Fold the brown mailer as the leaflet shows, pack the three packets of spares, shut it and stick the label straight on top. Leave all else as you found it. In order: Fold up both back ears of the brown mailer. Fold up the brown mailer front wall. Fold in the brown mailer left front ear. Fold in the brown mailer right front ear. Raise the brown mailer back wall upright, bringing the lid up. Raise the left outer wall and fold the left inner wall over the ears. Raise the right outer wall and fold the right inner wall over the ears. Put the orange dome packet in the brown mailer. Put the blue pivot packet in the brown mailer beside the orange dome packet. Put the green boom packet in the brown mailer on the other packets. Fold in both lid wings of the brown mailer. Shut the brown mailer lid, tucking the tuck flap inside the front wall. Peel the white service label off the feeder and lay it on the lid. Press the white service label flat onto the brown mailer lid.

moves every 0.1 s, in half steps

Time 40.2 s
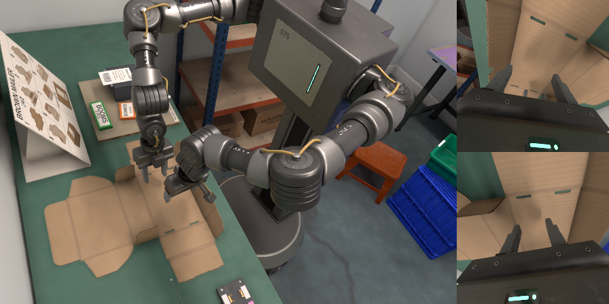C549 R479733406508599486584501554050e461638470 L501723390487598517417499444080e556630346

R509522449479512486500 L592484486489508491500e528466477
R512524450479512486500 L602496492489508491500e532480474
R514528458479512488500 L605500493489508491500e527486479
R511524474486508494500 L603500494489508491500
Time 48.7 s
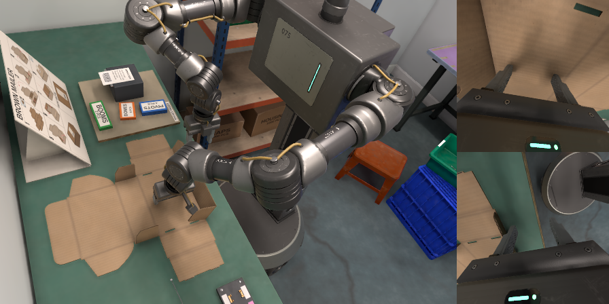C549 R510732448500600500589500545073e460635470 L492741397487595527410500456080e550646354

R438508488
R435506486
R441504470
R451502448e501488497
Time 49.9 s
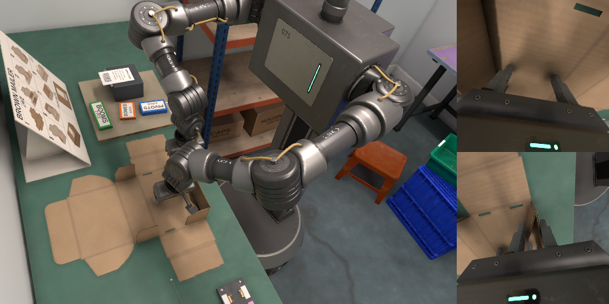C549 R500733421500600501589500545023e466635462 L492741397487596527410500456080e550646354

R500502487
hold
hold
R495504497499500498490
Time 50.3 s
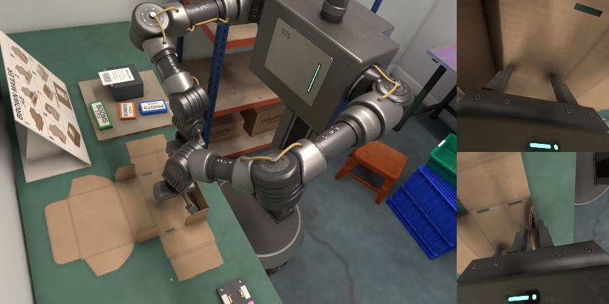C549 R500732420500600500589500545022e466635461 L492741397487596526410500456080e550646354

R495504497499500498490
R495504497500500500496
hold
hold
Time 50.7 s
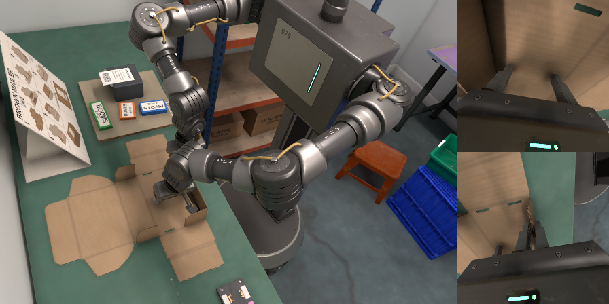C549 R500732420500600500589500545011e466635461 L492741397487596526410500456080e550646354

hold
R495504497500500500508
hold
hold
hold
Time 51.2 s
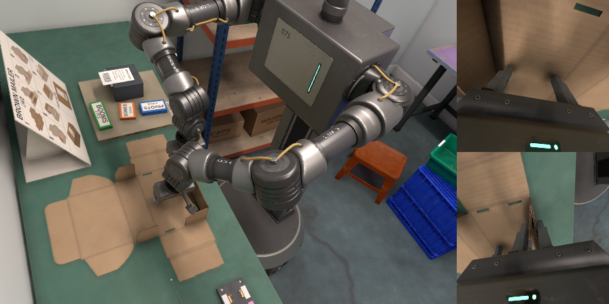C549 R500732420500600500589500545019e466635461 L492741397487596527410500456080e550646354

R491480497501500497540
R482438497503500495540e493448513
R462420493504500492540e486430523
R433440487505500490540
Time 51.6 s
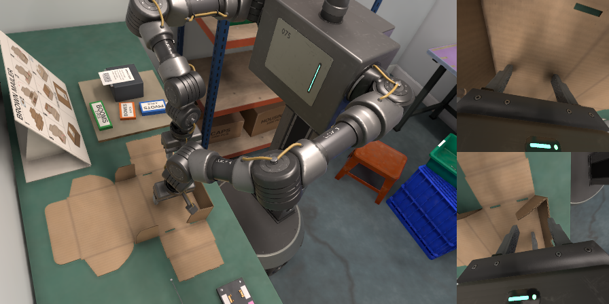C549 R496720419503600501589497545066e465626464 L492741397487595527410500456080e550646354

R406470481505500490540
R392490477506500492537
R390498475504500492500
R392502475504500492500
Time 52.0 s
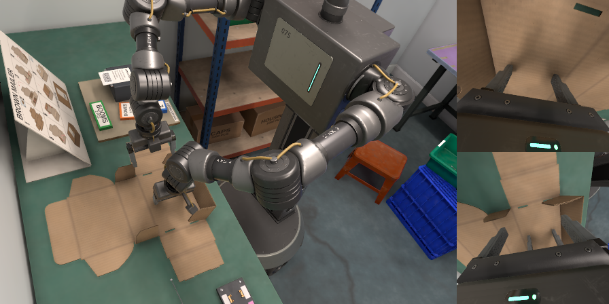C549 R474717415510599505589489545110e463623467 L492741397487596526410500456080e550646354

R395508478504500492500
R401520478504500492500
R428548484503500495500
R467582494
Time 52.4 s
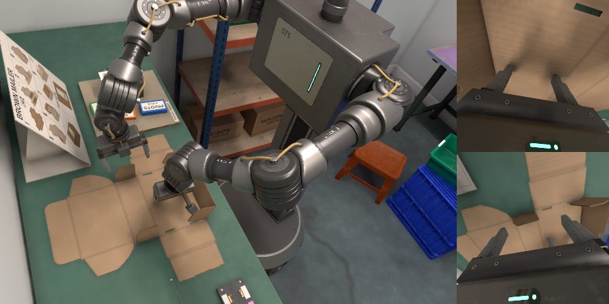C549 R458721412514599507588484544110e466628461 L492741397487596526410500456080e550646354

R494584500e509550489
R500550500
hold
hold
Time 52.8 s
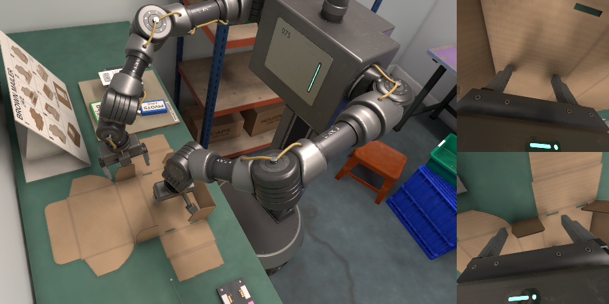C549 R458731412514599507588484544110e468635459 L492741397487596526410500456080e550646354

R497504497
hold
hold
R497506497
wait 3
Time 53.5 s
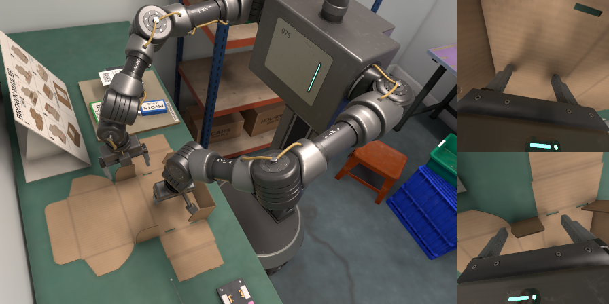C549 R458732412514599507588485544110e468635459 L492741397487596527410500456080e550646354

R504502501
R512500505
R513490507
R513480507
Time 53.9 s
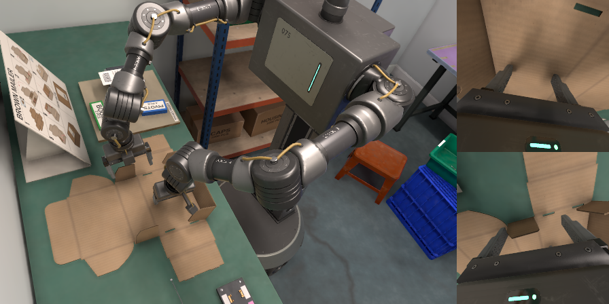C549 R461730413513599507588485544110e466633461 L492741397487596527410500456080e550646354

R519474509
R529474514
R538476520
R544482522
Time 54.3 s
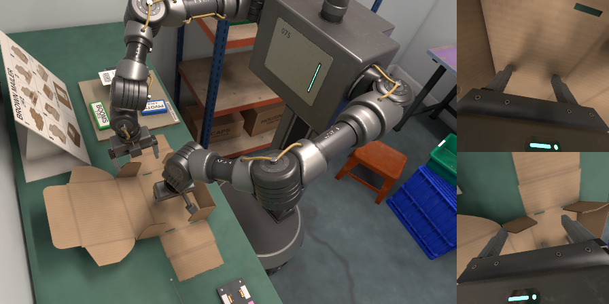C549 R466724416512599506589486544110e463628466 L492741397487596527410500456080e550646354

R551488524
R554498527
R552508526
R547518523e496506508
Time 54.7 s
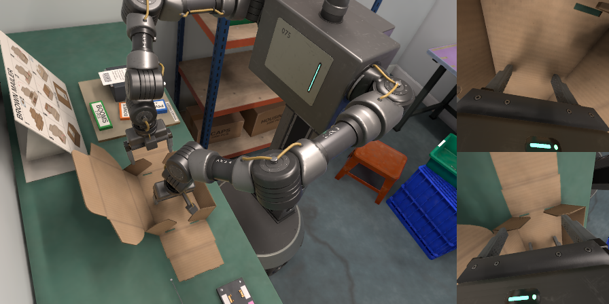C549 R476721421511599506589487544110e460626471 L492741397487596527410500456080e550646354

R537524518501500497500
R528528515500500500500
R515528508499500504500
R504528501498500507485
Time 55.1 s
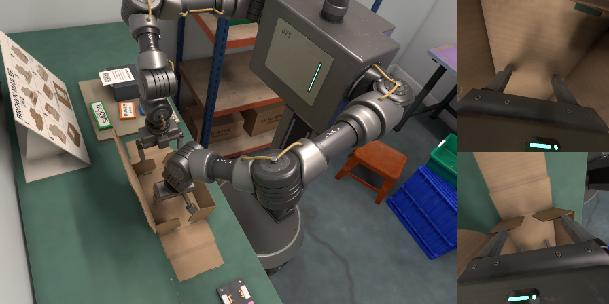C549 R482723424507600504589492544109e459627472 L492741397487596527410500456080e549646354

R496526487498500507500
R492526475497498503464
R494526468497498503500
R495526470497500505475
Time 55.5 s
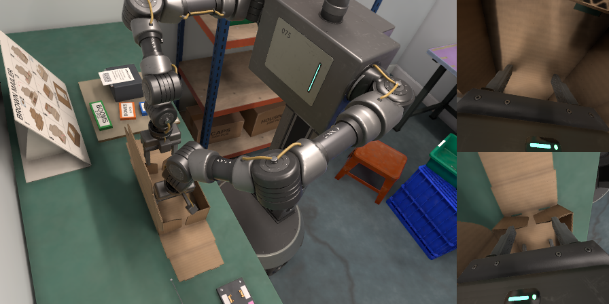C549 R482725420501600500589499545072e461628469 L492741397487596526410500456080e549646354

R494528479
R496530487
R492532488
hold
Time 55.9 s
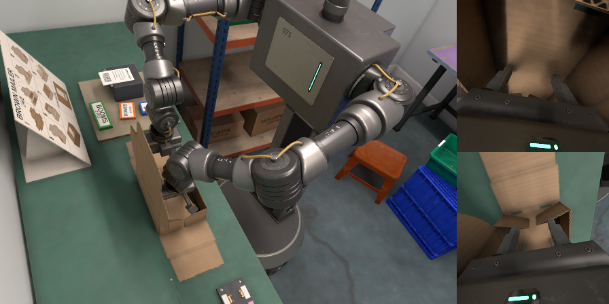C549 R482726419500600501589499545058e462629467 L492741397487596526410500456080e549646355

hold
R496530493 L506516505
R497530499 L508492504499500498486
L516454485494500500500
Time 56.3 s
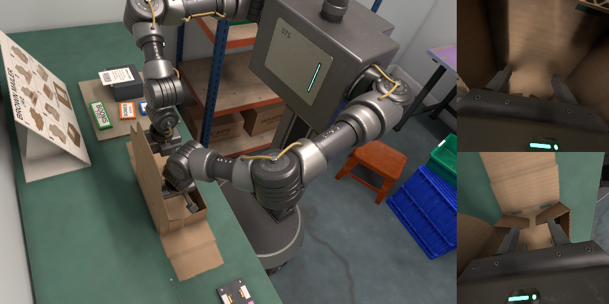C549 R482726419500600501589499545058e462629468 L493741397488596526410501456080e550646354

R496530501 L521416458485502500500e516424470
Re499520504 L529404443483504499500e522408468
L532416436481508500500e530414468
L543448422480530502500e541434462
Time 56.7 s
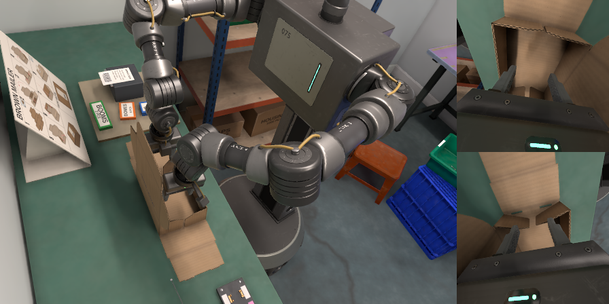C549 R482726419500600500589500545058e461629468 L499722387487598515409494458066e555629347

L553478408480552504500e552450457
L561498400481564506500
L562508401483568505500
L550516405486578502500
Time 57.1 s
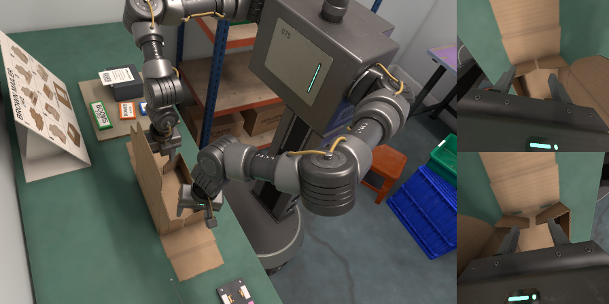C549 R482726419500600501590499545058e461629468 L512719368487599506401487501066e567621337

L539526410491588499500
L532534415492596496500
L528538422492596496500e515516489
L517558438492596494500e502540493
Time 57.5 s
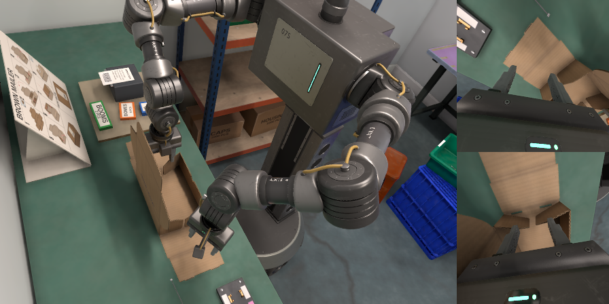C549 R482726419500600500590499545058e461629468 L520725350493599507423490563066e574622333

L508574458492588496500e487558504
L502558479495558497500e489542504
hold
hold
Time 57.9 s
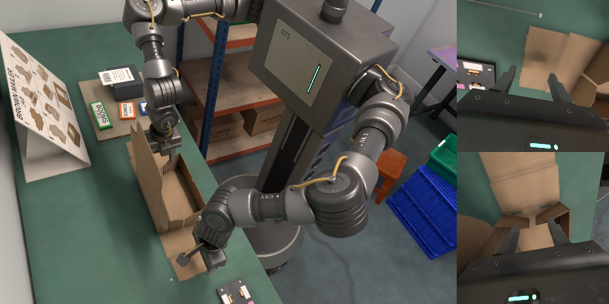C549 R482726419500600501590499545058e461629468 L521735345497600506455494589066e572630333

hold
hold
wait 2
L496506499
hold
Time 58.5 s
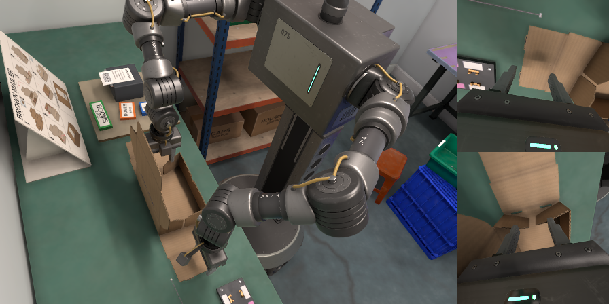C549 R482726419500600500590499545058e461629468 L521735345497600505455494589066e572630333

hold
hold
L497524499
L497542499
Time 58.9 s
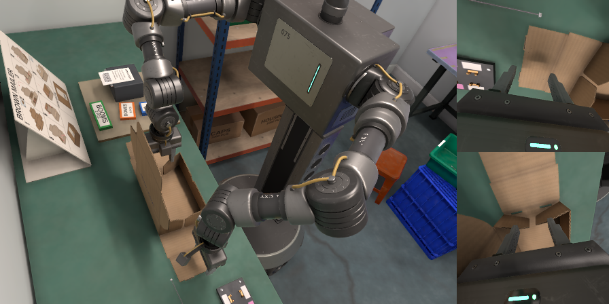C549 R482726419500600500590499545058e461629468 L521737345497600505455494589066e572631333

L498542501501500497500
L494528502
L488514510
L486508517
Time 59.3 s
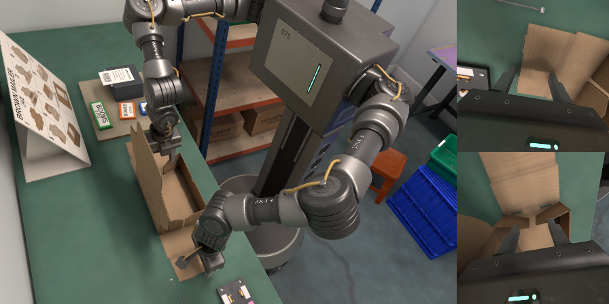C549 R482726419500600500590500545058e461629468 L521742346498600505455495589067e570635334

L485506519
L488504514
L490498509
L490492509
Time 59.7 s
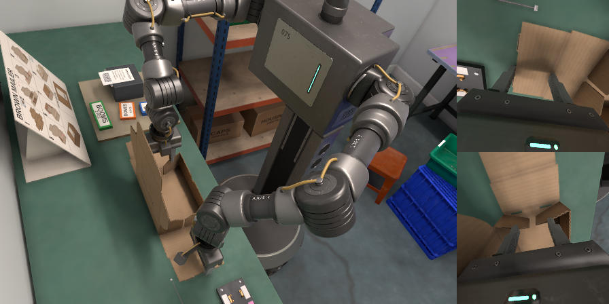C549 R482726419500600501590499545058e461629468 L520742348498600504455495589068e569635335

L490482509
L489476512
L486470517
L484466522503502501500
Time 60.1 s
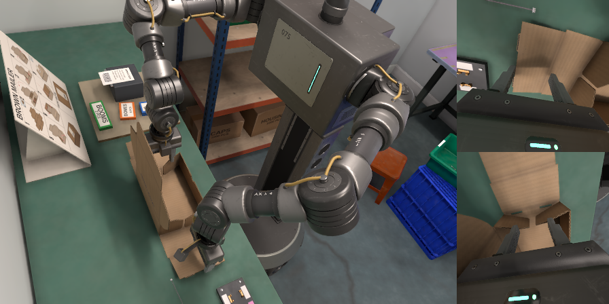C549 R482726419500600501590499545058e461629468 L520737348498600504455496589068e569632335

L480462529500502506500
L476462537500500513500
L470468547499500517500
L468476552499500517500
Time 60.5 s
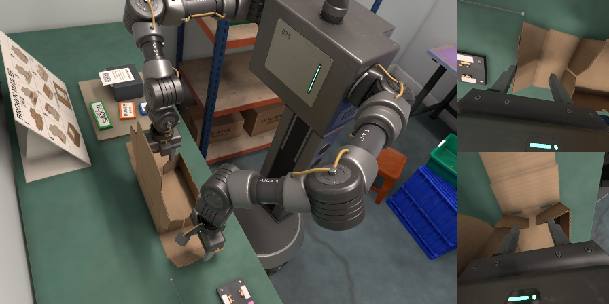C549 R482726419500600501590500545058e461629468 L517728353492600500455496589069e570626335

L465488557498500515500
L466498554498500515500
L476508537e493500504
L488512514504502505500
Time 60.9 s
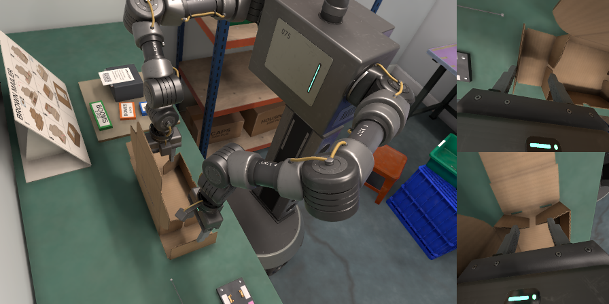C549 R482726419500600500590500544057e461629468 L512724363484599496455496589066e567624337

hold
L495514497
L498510492505500503460
L506496465507500508460
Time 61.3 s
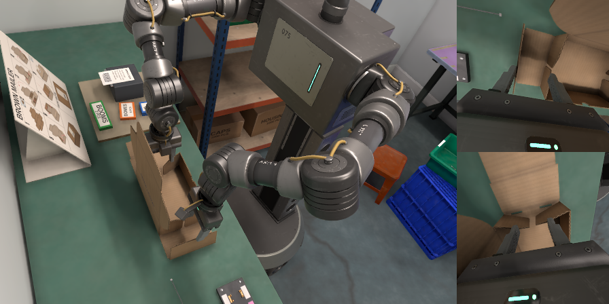C549 R482726419500600500590500544057e461629468 L512724363483598497455495589066e567623337

L517480432510500514460
L523480405514498519460
L528496393516498518460
L523530397518498517471
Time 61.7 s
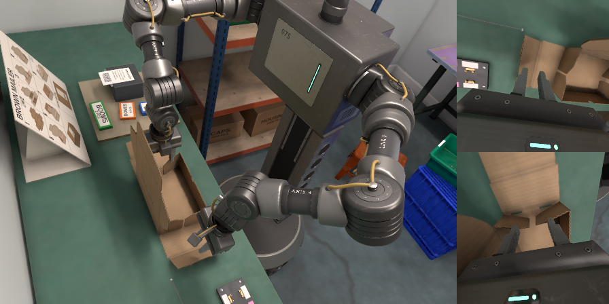C549 R482726419500600501590500544057e461629468 L518721346472596505456483588015e588624326

L514556408520498519500
L500578439521498521500e549568483
L486584475517496520500
L473566513512496517500
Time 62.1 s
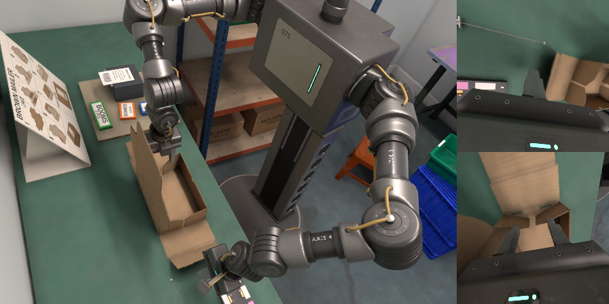C549 R482726419500600501590499544057e461629468 L519735333458589517458465584000e599637322

L465534536506496513500
L464498547503496510500
L468472545500498506512
L471466540497498505500
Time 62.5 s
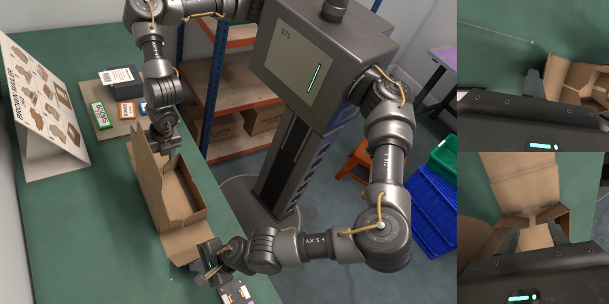C549 R482726419500600501590499544057e461629468 L513736342451585518459459582000e598642322

L473468535495496506532
L476464532494496508500
L476456530492494509532
L469458537490494509500
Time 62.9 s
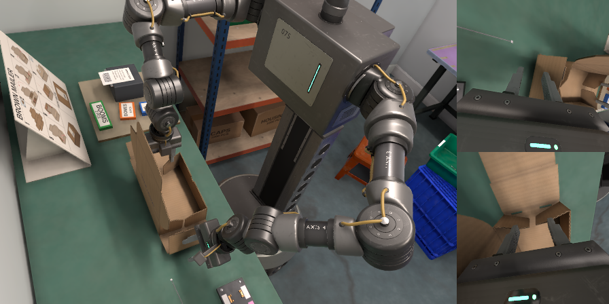C549 R482726419500600501590499544057e461629468 L509727349446583512459461582045e597638322

L464466545488496508500e465478509
L460478560489498505500
L457490570492498502500
R497530499 L460510567
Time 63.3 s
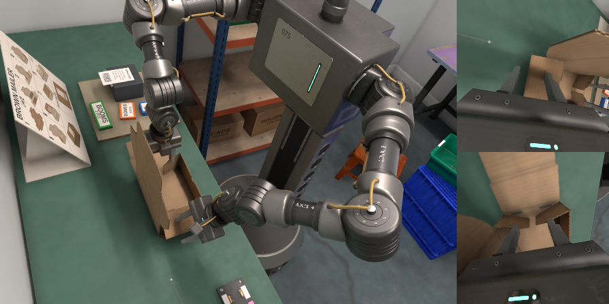C549 R482726419500600501590499544057e461629468 L502721361442581505458465584050e588636325

L466526554
L474532544497500497500
L478534536492500494493
R495526506 L484540524484500490500
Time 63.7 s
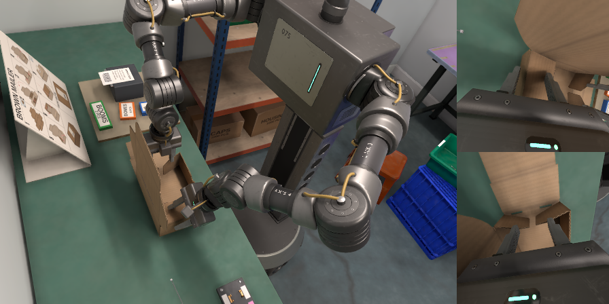C549 R482726419500600501590500544058e461629468 L497726371443582502457469585050e576639331

R493520511 L492546507475500487477
R491514513 L498548494472502484500e436500543
R491508511 L503548491471502482490e438502544
L505536484472500484489e445498540
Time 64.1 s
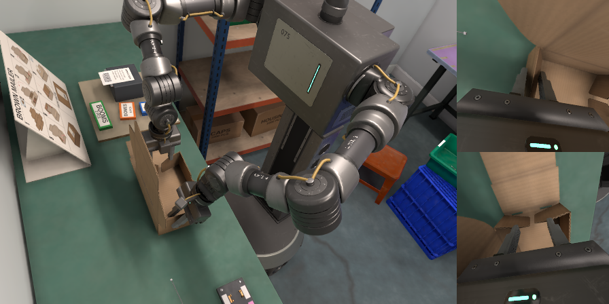C549 R481726421500600500590499544056e460628470 L496733371451586486456490589023e564639339

R497508503 L511530480474500485500
L511524482479500486500
L512516484482500489496
L507508489487500493500
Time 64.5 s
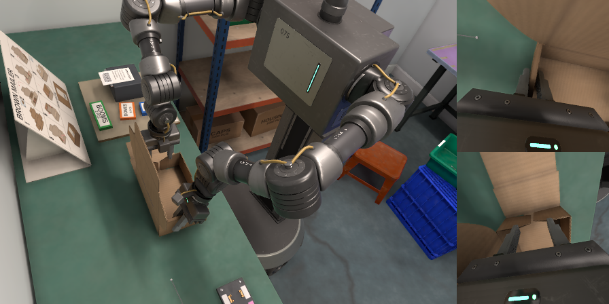C549 R481726421500600500590500544056e460628471 L498736369458586472456507589015e556639346

L505510494
L503518495
L503530495
L503536495
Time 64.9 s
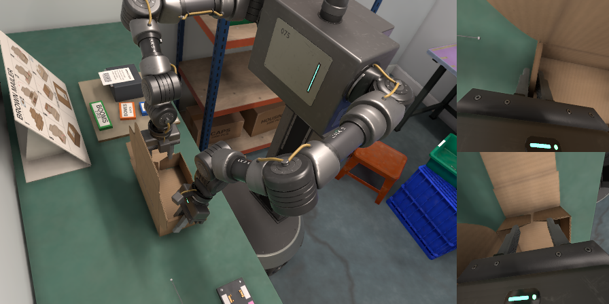C549 R481726421500600500590500545055e460628471 L498737368459586470456510589015e555640348

L503540497
L501538496
L501532496499500503496
hold
